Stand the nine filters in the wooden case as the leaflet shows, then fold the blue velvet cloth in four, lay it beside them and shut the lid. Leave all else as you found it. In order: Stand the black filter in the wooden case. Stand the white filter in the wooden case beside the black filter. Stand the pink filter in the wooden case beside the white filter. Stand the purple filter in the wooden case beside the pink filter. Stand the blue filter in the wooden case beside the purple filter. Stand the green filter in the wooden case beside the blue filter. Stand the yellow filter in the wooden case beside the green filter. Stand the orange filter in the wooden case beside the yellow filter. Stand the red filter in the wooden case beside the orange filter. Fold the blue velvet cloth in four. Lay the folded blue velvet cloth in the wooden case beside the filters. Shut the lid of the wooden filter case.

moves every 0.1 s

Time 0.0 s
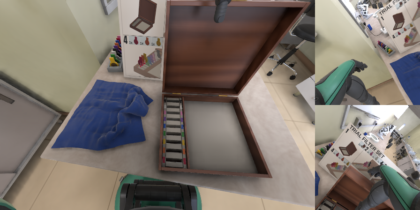C557 R527519321500600499502501600096t515488623i521606624m504606625r487607622l472604602e603500271 L414522300500600501498501400096t515512623i521394624m504394625r487393622l472396602e373528224 E501539

hold
Lm500502500
R500500500 L500500500i498500500m500519499r500511501l500502501
Li496500500m500544485r500542494l502524507
Li495500500m502556462r502564467l506554496
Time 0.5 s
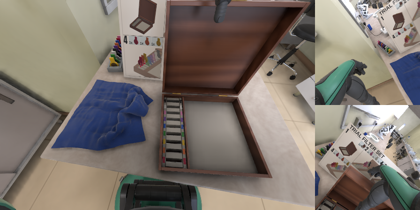C557 R527519321500600499502501600096t515488623i521606624m504606625r487607622l472604602e603500271 L414522300500600501498501400087t515512623i518395624m504426619r487420621l473409608e373528224 E501539

Li496500500m502543456r503553448l507562468
Lm502520467r502525452l504540454
Ll502514464
Lm500501493
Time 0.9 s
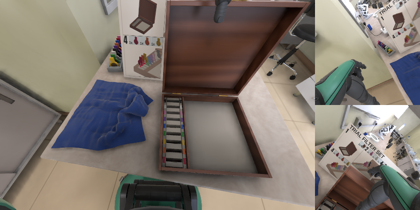C557 R527519321500600499502501600096t515488623i521606624m504606625r487607622l472604602e603500272 L414522301500600501498501400072t515512623i515395624m506457578r490460568l478462565e373528224 E501539

Lm500500495r500500498l501500497
R500495498e499502503 L500496499r500500499l501500498
R500487497501500500500e496506509 L500487497501500500500l501500498e499491500
R500477497e492506513 L500477497e499483500
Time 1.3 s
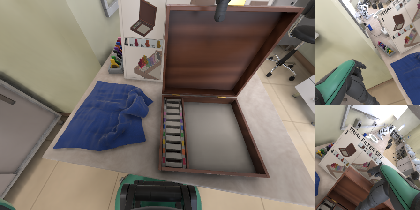C557 R527518321500600500502500600096t515488623i521606624m504606625r487607622l472604602e602504274 L414521301500600502498502400072t515512623i515395624m506457574r490460566l479462562e373529225 E501539

R500473498e489503513 L500473497l500500498e500477500
R501477499e491498507 L501478499e499476497
R501483500e493496503 L501483500e500479495
R500485501e494495502 L500485501l500499499e500480495
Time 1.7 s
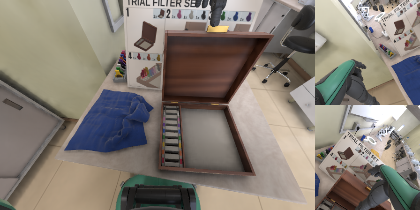C554 R527519325500600500502500600096t515488623i521606624m504606625r487607622l472604602e598513282 L414522305500600502498502400072t515512623i515395624m506457574r490460566l479462561e373530229 E501539

R500485501e493496502 L500485501e500480495
R500486501e492498503 L500485501e500479495
R500489502e491502504 L500488502e500480494
R500496503499500500500e491507504 L500495502499500500500e500485494
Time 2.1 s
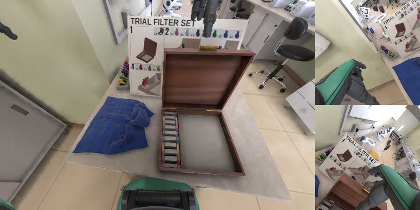C551 R527523330500600500502500600096t515488623i521606624m504606625r487607622l472604602e595521288 L414525310500600502498502400072t515512623i515395624m506457574r490460566l478461560e373530232 E501539

R500501502e494509502 L500501502e499493496
Le499500500
Le499504501
Le500502502
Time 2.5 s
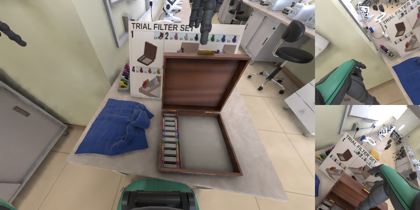C551 R527525331501600499502501600096t515488623i521606624m504606625r487607622l472604602e594525289 L414528311500600501498501400072t515512623i515395624m506457574r490460566l478461560e373530232 E501539

Le499500500
R500499499
hold
B498502497
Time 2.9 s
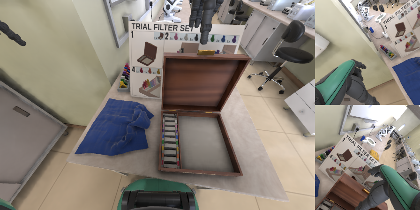C551 R527525331501600499502501600096t515488623i521606624m504606625r487607622l472604602e594525289 L414528312500600501498501400072t515512623i515395624m506457574r490460566l478461560e373531232 E501539

B493508487
L500499499 B486516472
B479525457
B474532447
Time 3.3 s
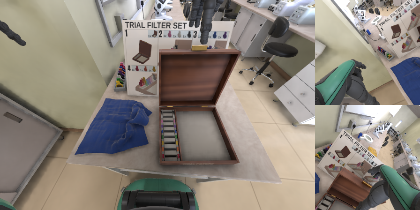C551 R527525331500600499502501600096t515488623i521606624m504606625r487607622l472604602e593525292 L414528311500600501498501400072t515512623i515395624m506457574r490460566l478461560e374531231 E501539

B470537440
B469538436
B470537437
B473534443
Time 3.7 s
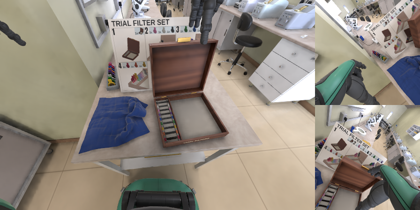C551 R527525331501600500502500600096t515488623i521606624m504606625r487607622l472604602e594525293 L414528311500600501498501400072t515512623i515395624m506457574r490460566l478461560e374531231 E501539

B477528453
B483520465
B490511480
hold
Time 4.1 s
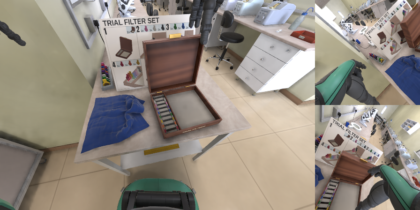C551 R527525332501600500502500600096t515488623i521606624m504606625r487607622l472604602e594525290 L414528311500600501498501400072t515512623i515395624m506457574r490460566l478461560e374531233 E501539

hold
hold
hold
hold
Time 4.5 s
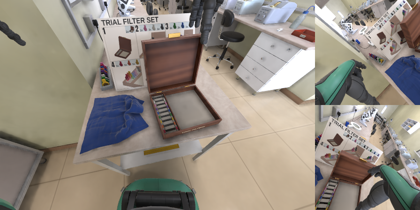C551 R527525331500600499502501600096t515488623i521606624m504606625r487607622l472604602e594525289 L414528311500600501498501400072t515512623i515395624m506457574r490460566l478461560e373531232 E501539

E502499
E518490
E542477
E563465
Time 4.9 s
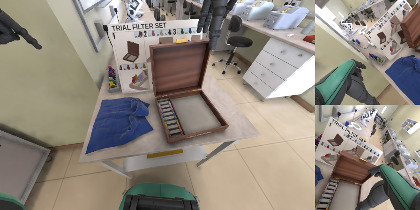C548 R535526329500600499510501600096t515488623i521606624m504606625r487607622l472604602e598526281 L421528318500600501490501400072t515512623i515395624m506457574r490460566l478461560e373531242 E506537

E564464
hold
hold
hold
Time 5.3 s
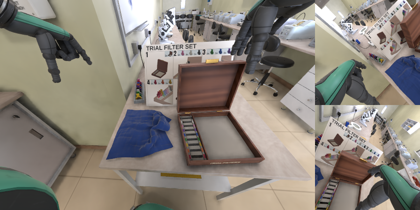C542 R552528320500600499528501596096t515488623i521606624m504606625r487607622l472604602e605528261 L438530330500600501472501404072t515512623i515395624m506457574r490460566l478461560e377533264 E517531

hold
hold
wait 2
R507505499500499500500t500503501i500497501m500496500r500496500l500497502e508499491 Lt500496501i500509502
R515510498500498500500t500509501i500491501m500491500r500491500l500493504e517499481 Lt500491502i500514502
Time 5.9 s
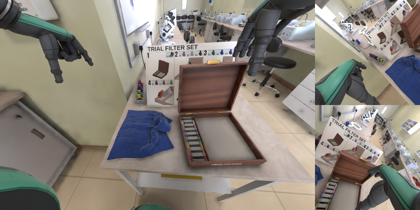C542 R554529319500600499527501596096t515489623i521604625m504604625r488604622l472603603e607528260 L438530330500600501472501404068t515510624i515399625m506457574r490460566l478461560e378533265 E517531

R526518496500497500500t500511501i500489501m500488500r500488500l500491504e526500468 Lt500489501i500516501
R534524494500495500500t500511500i500488500m500488500r500488500l501491504e528507462 Lt500487500i500512500
R542529494501494500500t500511500i500489500m500488500r500488500l501492503 Lt500489500i500510500
R546532493501494500500t500512500i500489500m500488500r500488500l500491502 Lt500489500i500512500
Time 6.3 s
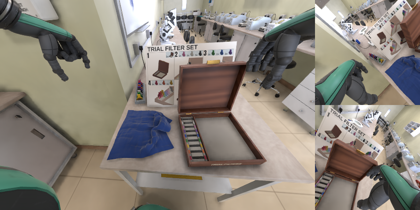C542 R568539317500600500521500598070t515504624i521589626m504589625r488589622l473592608e617531246 L438530330500600501472501404045t515496624i515416626m506457574r490460566l478461560e377533265 E517531

R548533493500494500500t500514500i500488500m500488500r500488500l500488502 Lt500487500i500511500
R548533493500493500500t500512500i500489500m500488500r500488500l500487501 L500500500t500489500i500511500
R548534493500493500500t500503500i500499500m500499500r500495500l500494500 Lt500490500i500512500
R547533493500494500500t501515498i500492499m500496499r500495500l500495500 Lt500491500i500512500
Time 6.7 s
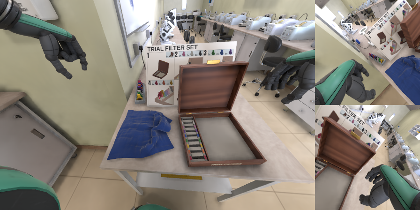C542 R587553314500600499511500599049t515515624i521579626m504579625r488577622l472579609e625538226 L438530330500600501472501404024t515483625i516430626m506457574r490460566l478461560e377533265 E517531

R543530494501494500500t500501500i500496500m500497500 Lt500491500i500512500
R537526495501495500500t500503500 Lt500490500i500506500
R528520496500496500500t500511498i500493499m500495499 Lt500489500i500505500
R520514497500497500500t500499500i500501500m500499500 Lt500496499i501506498
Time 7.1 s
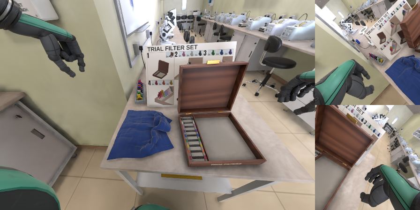C542 R601563313500600500505500600033t515525623i521571625m504574625r488575622l472577609e626539212 L438530330500600501472501404008t515471625i516439626m506457574r490460566l478461560e377533265 E517531

R510507498i500501500 Lt501485495i503518493m500500498r500500498l501500498
Lt500497500i499500500m500500501r501500500l501500500
R500499500i500501500 Lt500493499i500504499m501500500r500500499l500500499
Lt501484494i502512494m500500498r500500498l500500498
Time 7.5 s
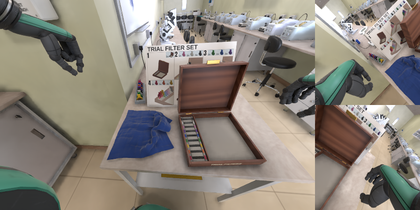C542 R602564312500600500504500600040t515519624i521574625m504574625r488575622l472577609e626539210 L438530330500600501472501404000t516464623i517447624m506457574r490460566l479461559e378533265 E517531

Lt499502501i499495501m500500501r500500501l500500501
Lm500500501r500500501l500500501
Lm500500502
Lt500503501
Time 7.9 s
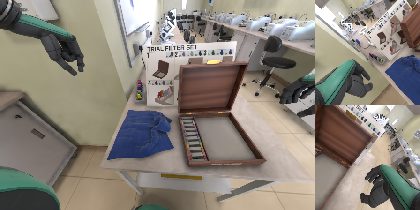C542 R602564312500600500504500600040t515519624i521574625m504574625r488575622l472577609e626539210 L438530330500600501472501404002t514466624i516442625m506457574r490460566l478461560e377533265 E517531

L499501501500499500500i500498501
L497502501500498500500
L496503502499497499500
L494504503499496499500
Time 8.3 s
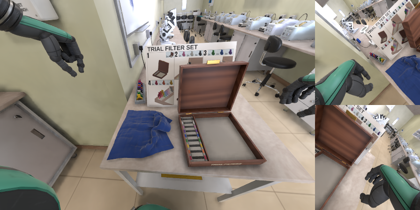C542 R602564312500600500504500600040t515519624i521574625m504574625r488575622l472577609e626539210 L437531331501600500474500403003t515466624i516440626m506457574r490460566l478461560e377534264 E517531

L493505504499495498500
L493507505499495498500e500506499
Re499503501 L492508505499494498500e500508501
Re499502501 L492510506498493498500e501510502
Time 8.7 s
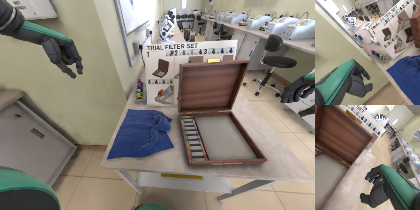C542 R602563312500600500504500600040t515519624i521574625m504574625r488575622l472577609e626539210 L434534333504600499482499402003t515466624i516440626m506457574r490460566l478461560e377535263 E517531

L493508507499493498500e500507500
L493512507498493498500e501509501
Re500497500 L494514507498493497500e502512501
L496515509498493497500e502513503
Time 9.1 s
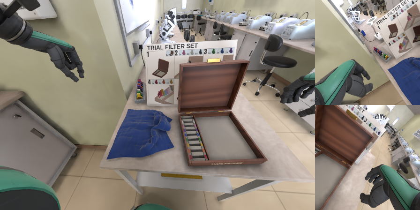C542 R602563312500600500504500600040t515519624i521574625m504574625r488575622l472577609e626540210 L432539336508600496492497400003t515466624i516440626m506457574r490460566l478461560e377540264 E517531

L499512510498493497500e503511506
L501517509497494497500e504513508
L504515510498494497500e504513508
L507516511498495498500e506512511
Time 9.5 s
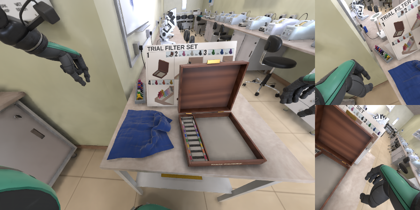C542 R602564312500600500504500600040t515519624i521574625m504574625r488575622l472577609e626539210 L433545340513599494500494400003t515466624i516440626m506457574r490460566l478461560e379545267 E517531

L510515510498496498500e508511514
L513514510498496498500e508510514
L515512510499497499500e508507514
L517511510499497500500e509506516
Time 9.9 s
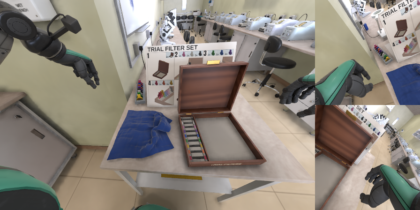C542 R602564312500600500504500600040t515519624i521574625m504574625r488575622l472577609e626539210 L438551344515599492505491400003t515466624i516440626m506457574r490460566l478461560e382549272 E517531

L519510510e510505518
L521508510500498501500
L521507510501499502500e510500517
L521505509501499503500e509497516
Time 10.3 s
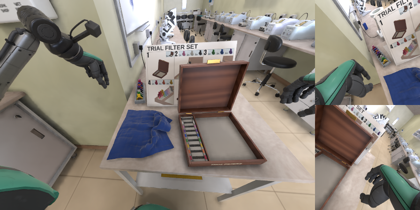C542 R602564312500600500504500600040t515519624i521574625m504574625r488575622l472577609e626539210 L446554348513599492508491401003t515466624i516440626m506457574r490460566l478461560e386550279 E517531

L520503507502499503500e509495515
L519502506502500504500e510495515
L517501506502500504500e508494513
L515500506502499504500e508492512
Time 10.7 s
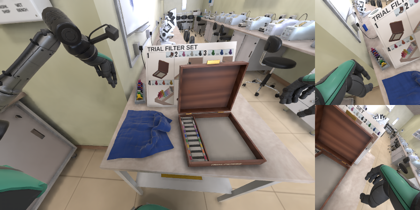C542 R602564312500600500504500600040t515519624i521574625m504574625r488575622l472577609e626539210 L453555351508600495509494401003t515466624i516440626m506457574r490460566l478461560e390547286 E517531

L513500505503499504500e506493510
L511498504503500504500e505492508
L509500503502500503500e505493507
L508498503502499503500e504493506
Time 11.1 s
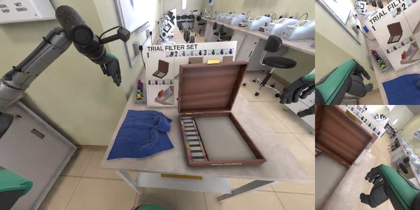C542 R602564312500600500504500600040t515519624i521574625m504574625r488575622l472577609e626539210 L457554353502600498510498401003t515466624i516440626m506457574r490460566l478461560e392544289 E517531

L506499503502499502500e504495505
L504499502502500502500e502496503
L502499501
L501499500
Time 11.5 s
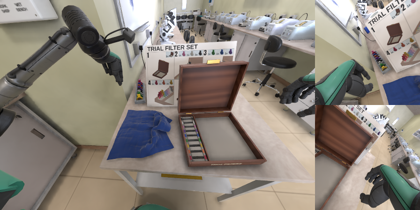C542 R602564312500600500504500600040t515519624i521574625m504574625r488575622l472577609e626539210 L458554354500600500510500401003t515466624i516440626m506457574r490460566l478461560e393543291 E517531

hold
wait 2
L502504508
L503509517
L506517528500500501500
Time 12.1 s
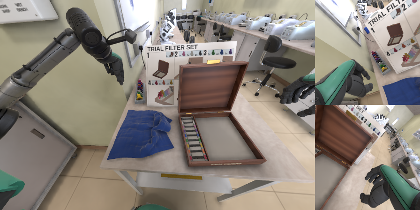C542 R602564312500600500504500600040t515519624i521574625m504574625r488575622l472577609e626539210 L459556357500600500510500401003t515466624i516440626m506457574r490460566l478461560e395544292 E517531

L507522537
L510526545500499502500
L510528550
L511530552e529508519
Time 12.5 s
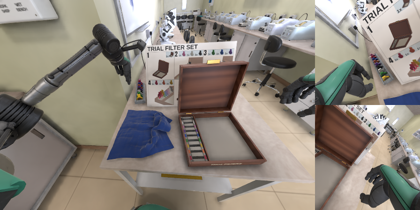C542 R602564312500600500504500600040t515519624i521574625m504574625r488575622l472577609e626539210 L462565374498600499511499401003t515466624i516440626m506457574r490460566l478461560e404548299 E517531

L510531550501500501500e529506518
L509531544
L507532535501500501500
L505528522501500501500
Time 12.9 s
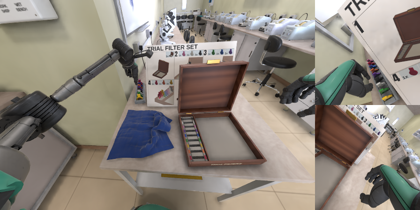C542 R602564312500600500504500600040t515519624i521574625m504574625r488575622l472577609e626539210 L466577391497600499511499401003t515466624i516440626m506457574r490460566l478461560e415551305 E517531

L502522510
L500512503
hold
hold
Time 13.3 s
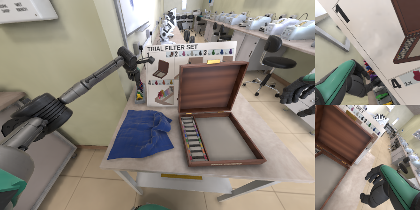C542 R602564312500600500504500600040t515519624i521574625m504574625r488575622l472577609e626539210 L466584394496600499511500401003t515466624i516440626m506457574r490460566l478461560e416553306 E517531

hold
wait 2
L501499500
hold
hold
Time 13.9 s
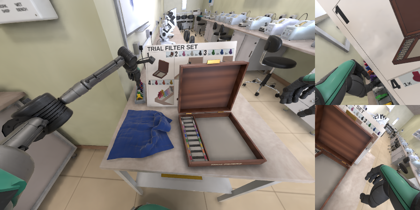C542 R602564312500600500504500600040t515519624i521574625m504574625r488575622l472577609e626539210 L466583394496600499511500401003t515466624i516440626m506457574r490460566l478461560e417553306 E517531

hold
L500504500499500507500
L500508501499500513500
L501511502499500514500
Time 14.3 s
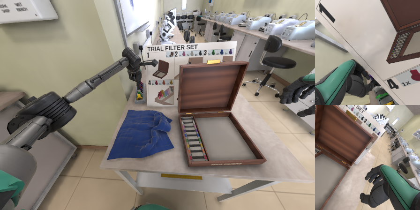C542 R602564312500600500504500600040t515519624i521574625m504574625r488575622l472577609e626539210 L466586395486599498511500401003t515466624i516440626m506457574r490460566l478461560e419553307 E517531

L501511502499500511500
L500511501499500507500
L500510499
L499506499
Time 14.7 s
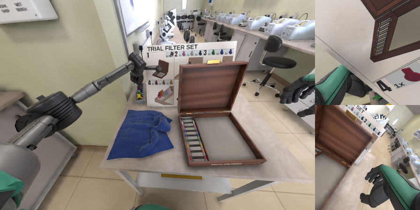C542 R602564312500600500504500600040t515519624i521574625m504574625r488575622l472577609e626539210 L466590395478597497511500401003t515466624i516440626m506457574r490460566l478461560e423553308 E517531

hold
L500500500
hold
hold
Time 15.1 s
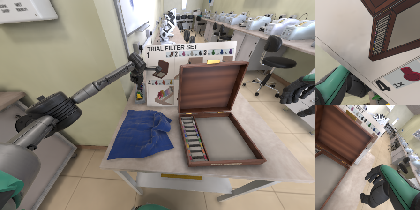C542 R602564312500600500504500600040t515519624i521574625m504574625r488575622l472577609e626539210 L466590395478597497511500401003t515466624i516440626m506457574r490460566l478461560e423554308 E517531

Lt500495500i500506500
hold
Li500507500
Lt500496500i501506499
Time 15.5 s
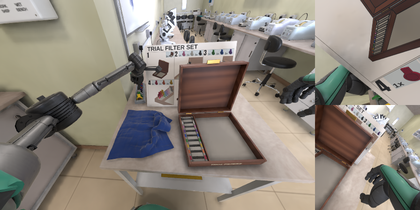C542 R602564312500600500504500600040t515519624i521574625m504574625r488575622l472577609e626539210 L466590395478597497511500401000t515462625i516445627m506457574r490460566l478461560e423554308 E517531

Lt501497499i501505498m500500499
Lm500500497r500500498l501500498
L500496500r500500497
L500490500m500500497l501500497
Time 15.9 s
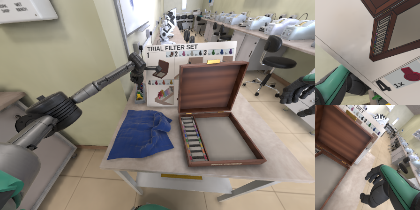C542 R602564312500600500504500600040t515519624i521574625m504574625r488575622l472577609e626539210 L466589395478597497511500401000t515462624i516446626m506456572r490460564l479461558e423553308 E517531

L500481500m500500498r500499498l500499498
L500476500
L501469496
L503463490e497485502
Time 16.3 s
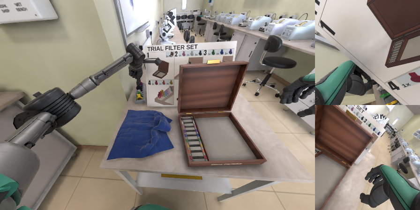C542 R602564312500600500504500600040t515519624i521574625m504574625r488575622l472577609e626539210 L466579394478597498511500401000t515462624i516446626m506456570r490459562l479460556e423550309 E517531

L509467477500501500500e492488499
L515481462500502500500e487496496
L522495452
L525501449499502500500
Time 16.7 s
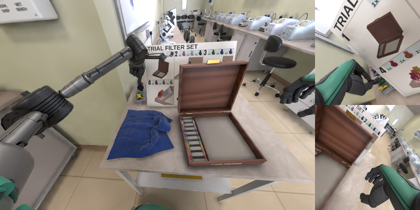C542 R602564312500600500504500600040t515519624i521574625m504574625r488575622l472577609e626539210 L473572379478597499509501400000t515462624i516446626m506456570r490459562l479460556e419548308 E517531

L530502451
L532501452499501500500
L534501452499501500500
L535501453499502500500e516502505
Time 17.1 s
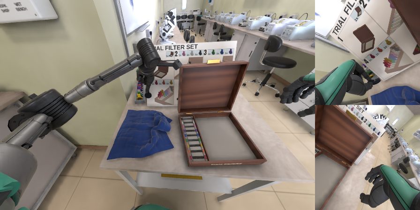C542 R602564312500600500504500600040t515519624i521574625m504574625r488575622l472577609e626539210 L485573360478597499507501400000t515462624i516446626m506456570r490459562l479460556e420551308 E517531

L537501456e518492508
L540501458500501500500e521482510
L542501460500501500500e526477511
L543500462499502500500e531473511
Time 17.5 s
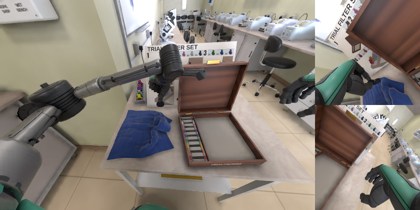C542 R602564312500600500504500600040t515519624i521574625m504574625r488575622l472577609e626539210 L501573344478597500505501400000t515462624i516446626m506456570r490459562l479460556e429546312 E517531

L546501467499502500500e537471510
L549502474e543469507
L550503485500502500500e545469503
L546505495e542471499
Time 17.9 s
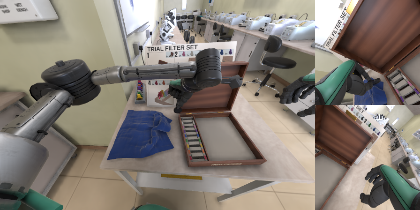C542 R602564312500600500504500600040t515519624i521574625m504574625r488575622l472577609e626539210 L521575335477597500503501400000t515462624i516446626m506456570r490459562l479460556e445534315 E517531

L537506502499502499500e534477497
L526504506e522483497
L515502505500501499500e513490498
L507501503e506495499
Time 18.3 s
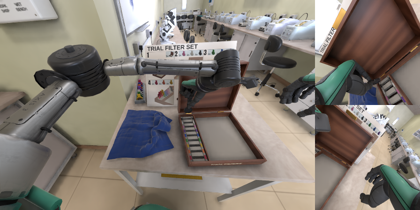C542 R602564312500600500504500600040t515519624i521574625m504574625r488575622l472577609e626539210 L530576336477597500501500400000t515462624i516446626m506456570r490459562l479460556e456526313 E517531

hold
hold
L499499499
L500500499
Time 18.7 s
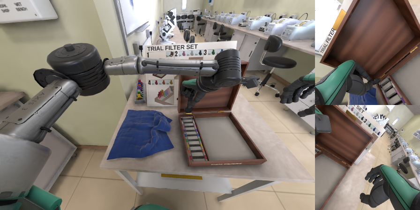C542 R602563312500600500504500600040t515519624i521574625m504574625r488575622l472577609e626539210 L530576337478597500501500400000t515462624i516446626m506456570r490459562l479460556e456525313 E517531

L501506498500499502500
L503513497500498504500
L503519497
L501520499
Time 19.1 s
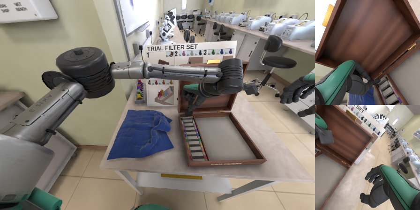C542 R602564312500600500504500600040t515519624i521574625m504574625r488575622l472577609e626539210 L531581336474597499503500400000t515462624i516446626m506456570r490459562l479460556e459527313 E517531

L499518499
L499514499
L500512499
L500511500t500496498i500503499m500500499r500500499l500500499
